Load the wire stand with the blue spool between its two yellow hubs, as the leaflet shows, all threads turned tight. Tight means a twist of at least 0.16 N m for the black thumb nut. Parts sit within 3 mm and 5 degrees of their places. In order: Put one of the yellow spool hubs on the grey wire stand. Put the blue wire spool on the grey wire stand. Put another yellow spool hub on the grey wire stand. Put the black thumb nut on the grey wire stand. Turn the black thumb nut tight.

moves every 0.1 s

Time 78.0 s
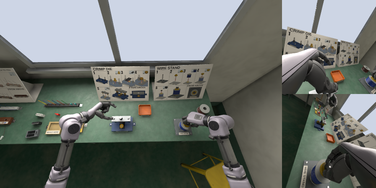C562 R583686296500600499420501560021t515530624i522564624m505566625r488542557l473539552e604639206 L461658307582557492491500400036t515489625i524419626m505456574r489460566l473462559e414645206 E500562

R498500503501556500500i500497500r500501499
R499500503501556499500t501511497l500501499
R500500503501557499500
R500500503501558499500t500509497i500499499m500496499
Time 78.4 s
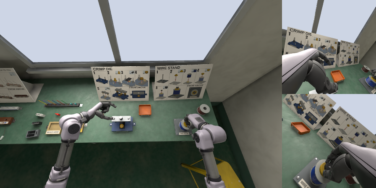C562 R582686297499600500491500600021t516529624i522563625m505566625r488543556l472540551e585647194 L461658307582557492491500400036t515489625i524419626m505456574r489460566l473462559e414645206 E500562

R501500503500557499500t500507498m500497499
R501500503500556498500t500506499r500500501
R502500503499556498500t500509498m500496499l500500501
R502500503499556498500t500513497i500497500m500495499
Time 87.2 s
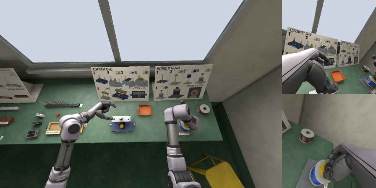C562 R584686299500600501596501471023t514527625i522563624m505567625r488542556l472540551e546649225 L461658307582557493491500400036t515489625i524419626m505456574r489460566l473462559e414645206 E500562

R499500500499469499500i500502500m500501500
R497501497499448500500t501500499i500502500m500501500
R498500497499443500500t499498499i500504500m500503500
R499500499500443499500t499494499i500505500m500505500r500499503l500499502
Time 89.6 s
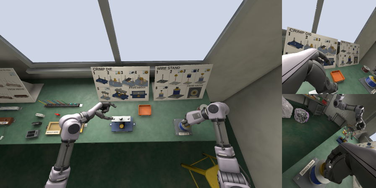C562 R584687296500600500401500485020t515529623i522563624m505566624r489540562l473538557e597641225 L461658307582557493491500400036t515489625i524419626m505456574r489460566l473462559e414645206 E500562

R498501500500541499500t503527490l500500498
R498501500500550500500r500500497l500500498
R499501501501550501500r500501497l500500498
R499501501501543501500
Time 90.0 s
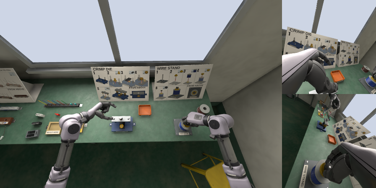C562 R583687296500600499411501546020t515529624i522562625m505565625r488541559l473538554e604639208 L461658307582557492491500400036t515489625i524419626m505456574r489460566l473462559e414645206 E500562

R499500501501535500500r500501497l500501498
R499500502500531500500
R500501502500531500500
R500501502501531499500t503528489r500501499l500501498
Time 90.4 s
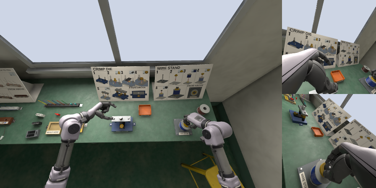C562 R582687297499600499448500585020t515529624i522562625m505565625r488542556l473539552e598642198 L461658307582557492491500400036t515489625i524419626m505456574r489460566l473462559e414645206 E500562

R500501502501531499500
R500500502500531499500
R501500502500530499500
R501501502500530499500
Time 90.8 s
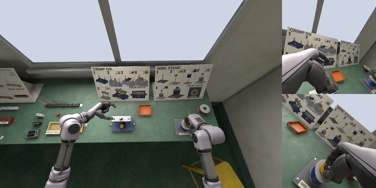C562 R582687297499600500491500600020t515529624i522562625m505565625r488543556l472539551e583647193 L461658307582557493491500400036t515489625i524419626m505456574r489460566l473462559e414645206 E500562

R501501502500530499500
R501500502500530499500
R501500502500531499500
R501501502499530499500
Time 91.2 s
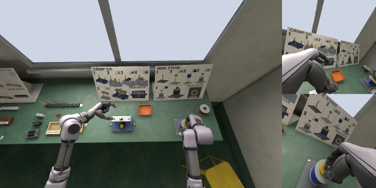C562 R582687297499600501535500594020t512529624i522561625m505566625r488543556l472539551e564651195 L461658307582557493491500400036t515489625i524419626m505456574r489460566l473462559e414645206 E500562

R502501502499530499500
R502500502499531499500
R503500501500530499500t509529489i499489496m500486494l500501500
R503500500500523499500
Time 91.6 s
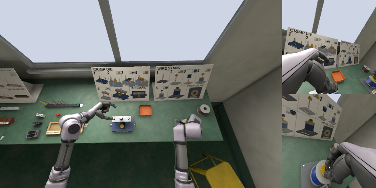C562 R582687298499600501571500570018t512529623i521558624m505566625r488543556l472540551e552651200 L461657307582557493491500400036t515489625i524419626m505456574r489460566l473462559e415645206 E500562

R504500499499515499500i499493497
R504500498499511499500
R501500499500496500500
hold
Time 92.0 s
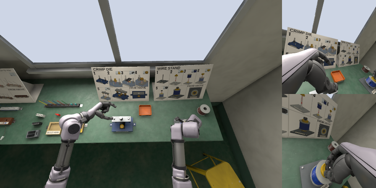C562 R582687298499600501574500567018t513530623i522559624m505566625r488543556l472540551e549651202 L461657307582557493491500400036t515489625i524419626m505456574r489460566l473462559e414645206 E500562

R502499499500496500500
hold
hold
Rt503514496i500496499m500492497
R502498499t500501500i500499500m500499500
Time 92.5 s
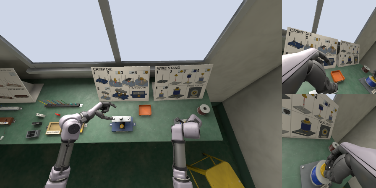C562 R582687298499600502574499568019t513529624i522559624m505566625r488543556l472540551e549651202 L461657307582557493491500400036t515489625i524419626m505456574r489460566l473462559e414645206 E500562

R502497499t500499500i500501500m500501500
R502495499
R501489499t500500499i500501499m500501499
R501483498500500501500m500501500
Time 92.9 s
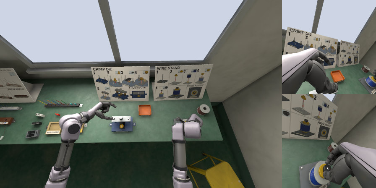C562 R582684298500600501574499568022t513527624i522561624m505567625r488543556l472540551e549651202 L461658307582557493491500400036t515489625i524419626m505456574r489460566l473462559e414645206 E500562

R501478489505500505500t500496500i500505500m500505500
R502476478511500510500t501492500i501511501m500508500r500498505l500499504
R503479466517500515500t501489501i501514501m500511500r500499505l501497505
R504483461520500519500t501490501i501513501m500509500r500500506l501498506
